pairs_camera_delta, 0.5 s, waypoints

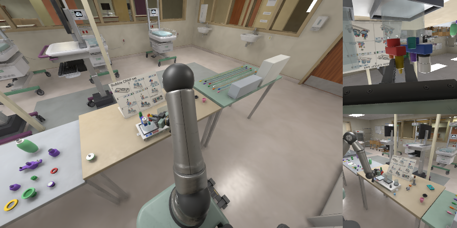R -135 21 783, -86 -16 48, -47 62 -63, 17. Base. Camera 705, 0 -72 -69

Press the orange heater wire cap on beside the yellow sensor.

position x=+7 y=+0 z=-5 rotation rx=-0.1 ry=+0.1 rz=+0.0 grip=+10 | base forward=+0 left=+0 turn_left=+0.0
